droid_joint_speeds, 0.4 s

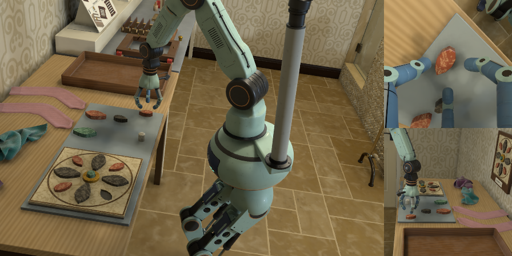R joints 47 28 116 12 31 -140, 278 -321 73, 0 0 -100, 12 99 0, 53, tips 0 -35 147, 29 17 146, -30 17 146. Torso joints 271. Base. Camera 503 1180 921, -24 -81 -53, -97 21 12

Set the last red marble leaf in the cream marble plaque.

[0.00, 0.03, -0.01, 0.01, -0.02, 0.01, 0.62, 0.000, 0.000, 0.000, 0.000, 0.000, 0.000, 0.000, 0.000, 0.000, 0.000, 0.000, 0.000, 0.000]
